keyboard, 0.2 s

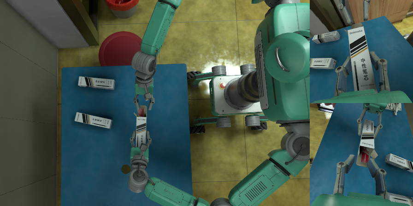R -42 1215 131, -3 73 -69, -100 -1 3, 36. L -56 1251 14, 3 57 82, 100 0 -4, 42. Camera 1362, 0 99 12, 100 0 0

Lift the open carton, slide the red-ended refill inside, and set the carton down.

R> d7 f5 w2 k1 L> x4
